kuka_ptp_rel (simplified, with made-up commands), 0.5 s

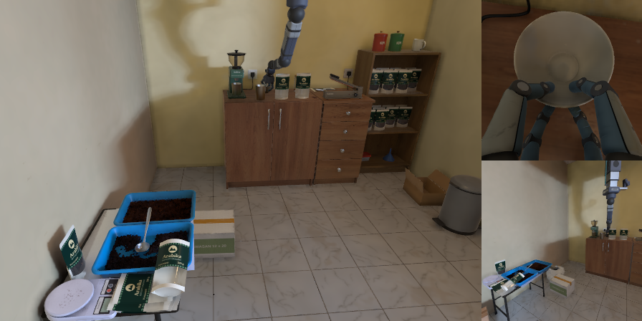R joints -60 21 64 1 -54 135, 271 472 372, 26 44 -86, 31 -88 -36, 37, tips 0 -27 146, 27 0 147, 0 27 147, -27 0 147. Torso joints 502. Base. Camera -1713 -1310 912, 62 66 -42, 73 -68 0

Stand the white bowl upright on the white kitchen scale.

PTP_REL {A1 -0.03, A2 0.06, A3 -0.45, A4 0.02, A5 0.38, A6 0.01}
GRIP(28.2)
SET_thumb({thumb_x 0.0, thumb_y 3.5, thumb_z 0.0})
SET_index({index_x -5.0, index_y 0.1, index_z 0.0})
SET_middle({middle_x 0.0, middle_y -5.9, middle_z -0.1})
SET_ring({ring_x 5.6, ring_y 0.1, ring_z 0.1})
